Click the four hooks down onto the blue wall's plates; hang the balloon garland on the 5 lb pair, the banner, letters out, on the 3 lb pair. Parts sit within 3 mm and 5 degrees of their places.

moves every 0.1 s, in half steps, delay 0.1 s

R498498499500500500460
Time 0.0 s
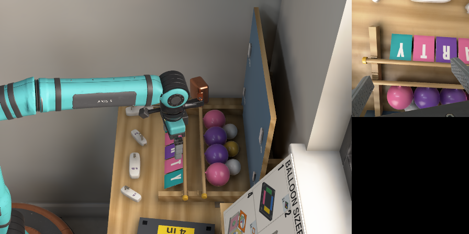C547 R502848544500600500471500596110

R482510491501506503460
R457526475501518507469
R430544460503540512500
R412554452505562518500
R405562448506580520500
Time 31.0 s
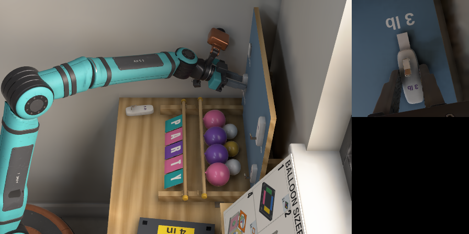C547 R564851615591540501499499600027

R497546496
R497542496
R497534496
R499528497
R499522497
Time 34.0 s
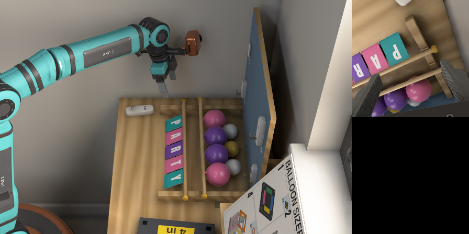C547 R497854612516599494526502597084

R386562525523482586500
R389560524520482574500
R404552521514486555500
R422542514505490536500
R452526508502494519500
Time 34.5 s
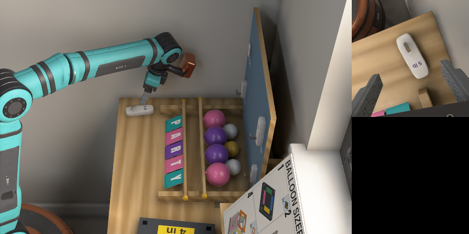C547 R476867617465594505514500599084

hold
hold
R499500497
hold
hold
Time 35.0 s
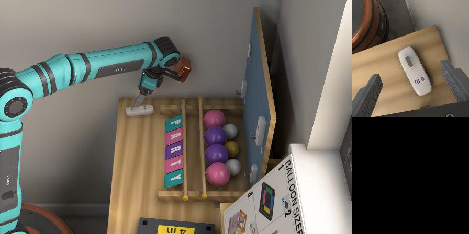C547 R471870618460591505512500599084

R498522499500500500482
R498548499
R498568499
R501572498
R501564498
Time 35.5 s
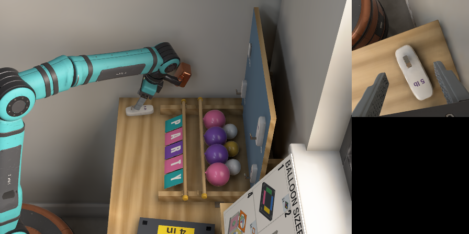C547 R471877618460591504512500599066

R499554497
R498540499
R498528499
R499516497
R499510497500502500460
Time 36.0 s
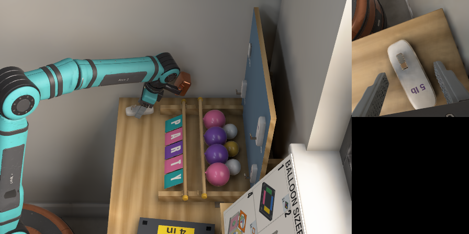C547 R471887618459591504512501599066

R499504497500502500460
R499500497500500500460
R499498497500500500463
R499494497
R498476499
R501448498502500496500
